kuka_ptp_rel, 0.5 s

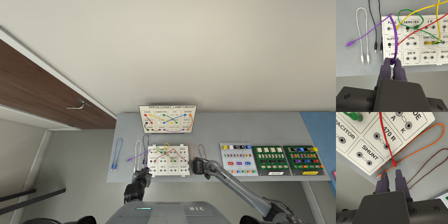R joints -17 37 -43 108 -37 -69 29, 152 -181 111, -2 -5 -100, 85 -52 0, 17. L joints -54 15 -38 131 47 -50 -25, 129 134 229, 31 -6 -95, -21 -98 -1, 10. Torso joints 729. Base. Head 0 69. Camera 216 0 1016, 36 0 -93, 0 -100 0

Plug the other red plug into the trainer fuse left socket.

R: PTP_REL {A1 2.49, A2 -1.23, A3 -2.42, A4 -5.46, A5 1.81, A6 0.71, A7 -1.95}
L: PTP_REL {A1 2.97, A2 -2.27, A3 -10.25, A4 -22.59, A5 -4.53, A6 33.27, A7 14.18}
L: GRIP(0.2)
